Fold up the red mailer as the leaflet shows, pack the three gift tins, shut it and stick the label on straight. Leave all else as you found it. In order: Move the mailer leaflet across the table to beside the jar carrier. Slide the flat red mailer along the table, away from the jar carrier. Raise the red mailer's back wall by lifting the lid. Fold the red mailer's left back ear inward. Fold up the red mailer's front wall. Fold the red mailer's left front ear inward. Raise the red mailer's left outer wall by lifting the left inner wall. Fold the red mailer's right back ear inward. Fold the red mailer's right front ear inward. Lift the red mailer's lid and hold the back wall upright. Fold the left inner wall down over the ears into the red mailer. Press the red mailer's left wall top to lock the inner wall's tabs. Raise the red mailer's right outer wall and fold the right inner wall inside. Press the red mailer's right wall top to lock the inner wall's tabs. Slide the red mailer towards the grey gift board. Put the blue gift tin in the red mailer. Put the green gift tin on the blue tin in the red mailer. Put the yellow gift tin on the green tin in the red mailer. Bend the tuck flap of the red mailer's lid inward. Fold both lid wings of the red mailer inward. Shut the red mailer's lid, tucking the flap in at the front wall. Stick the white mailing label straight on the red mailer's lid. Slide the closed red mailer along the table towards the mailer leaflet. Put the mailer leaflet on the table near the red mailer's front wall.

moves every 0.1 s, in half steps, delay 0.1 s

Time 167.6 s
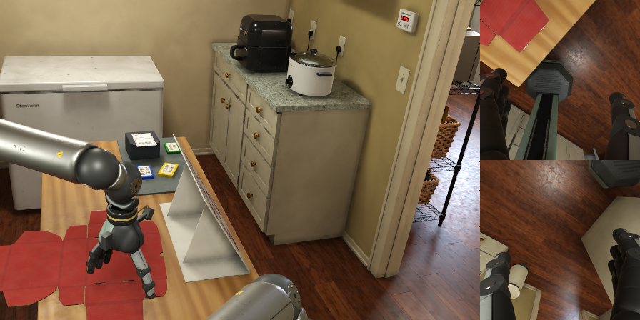C527 R538692381501600500415501552126t500425645i523574647m500574647r477574647e485606324 L456683466499600499585500448126t500576645i523426647m500426647r477426647e378603466

B519439558
B519438559
B519437560
B520436562
B520437561
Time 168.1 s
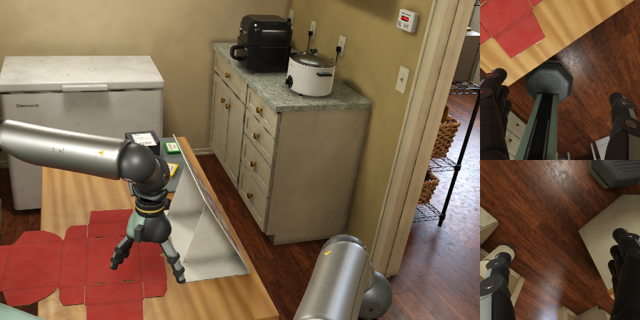C527 R567692411501600500405501532126t500425645i523574647m500574647r477574647e528606343 L469683476500600499595500469126t500576645i523426647m500426647r477426647e392603458

B520436561
B519436561
B519437560
B519439559
B518441557
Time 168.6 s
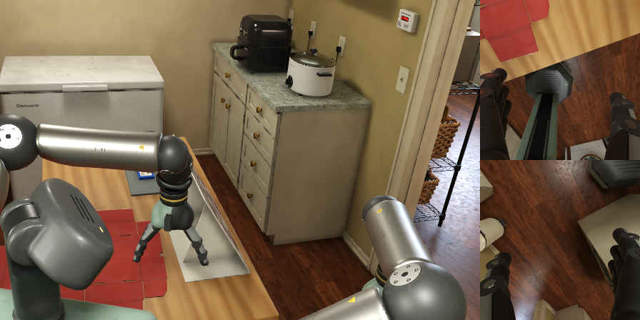C527 R590692448501600500400501509126t500425645i523574647m500574647r477574647e567606373 L479683488500600499600500491126t500576645i523426647m500426647r477426647e408603453

B517443555
B517444554
B516447551
B515449548
B514452545
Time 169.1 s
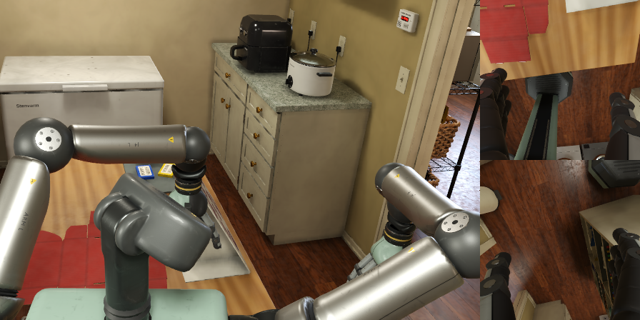C527 R602692484501600500401501489126t500425645i523574647m500574647r477574647e596606407 L486683501500600499599500512126t500576645i523426647m500426647r477426647e423603453

B512456542
B511460538
B510464534
B509468530
B508472527
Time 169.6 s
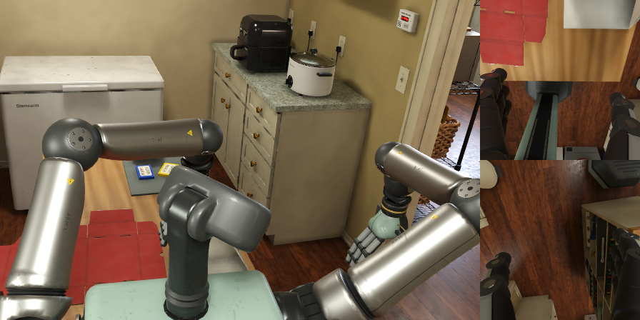C527 R606692511501600500403501474126t500425645i523574647m500574647r477574647e612606435 L489683511500600499597500526126t500576645i523426647m500426647r477426647e435602454

B507477522
B505481518
B503486514
B502491509
B501496504
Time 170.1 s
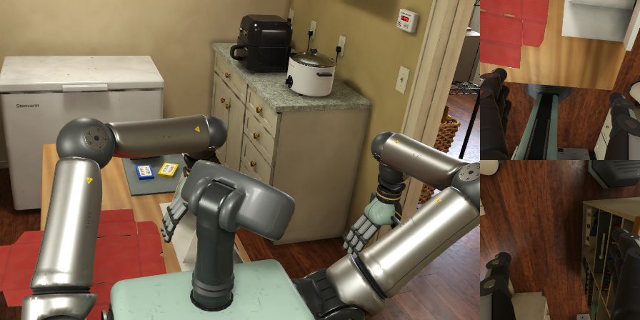C527 R607692525501600500406501467126t500425645i523574647m500574647r477574647e619606450 L490683516500600499594500533126t500576645i523426647m500426647r477426647e441602455

B500497502
B499495505
B498490510
B496485514
B495479519
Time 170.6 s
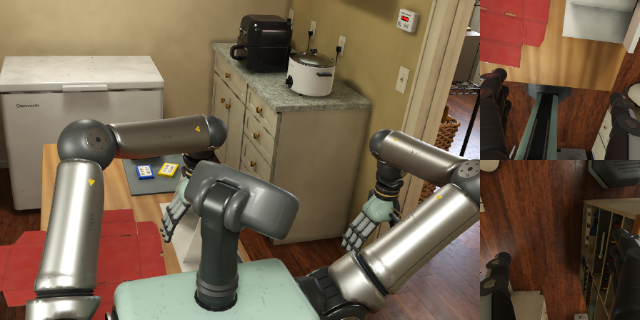C527 R607692528501600500406501465126t500425645i523574647m500574647r477574647e621606454 L490683516501600499594500535126t500576645i523426647m500426647r477426647e443603455

B494474523
B494470528
B493466531
B492462535
B491458539
